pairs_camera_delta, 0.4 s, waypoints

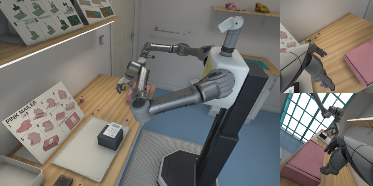R 5 -172 1498, -17 96 24, -26 19 -95, 55, tips 13 15 134, 25 87 135, 7 87 135, -11 87 131. L -92 -13 1237, 23 77 60, 94 -2 -34, 104, tips 9 9 133, 25 -109 136, 7 -112 135, -11 -43 72. Base. Camera 851, 7 -83 -55

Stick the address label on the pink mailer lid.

R: position x=+14 y=+17 z=+28 rotation rx=-0.2 ry=+0.1 rz=+0.0 grip=+1 thumb thumb_x=+0 thumb_y=+0 thumb_z=+0 index index_x=+0 index_y=+0 index_z=+0 middle middle_x=-1 middle_y=-1 middle_z=+0 ring ring_x=+0 ring_y=+0 ring_z=+0 | L: position x=-11 y=+30 z=-28 rotation rx=-12.0 ry=+17.5 rz=+9.6 grip=-27 thumb thumb_x=+3 thumb_y=-15 thumb_z=+1 index index_x=+1 index_y=+9 index_z=+0 middle middle_x=+0 middle_y=+17 middle_z=+0 ring ring_x=+0 ring_y=+0 ring_z=+0 | base forward=+0 left=+1 turn_left=+0.0
